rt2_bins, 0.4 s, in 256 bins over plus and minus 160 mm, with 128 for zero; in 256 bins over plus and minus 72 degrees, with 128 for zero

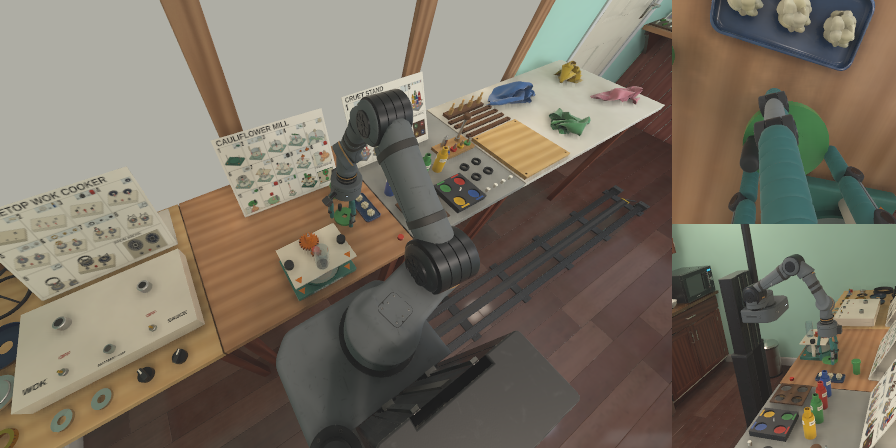R 483 -197 53, 0 0 -100, -52 -85 0, 77. Base. Head -31 55. Camera 1 131 838, 49 -29 -82, -52 -86 0

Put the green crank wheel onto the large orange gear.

0 119 156 190 127 128 95 125 128 128 128 128 128
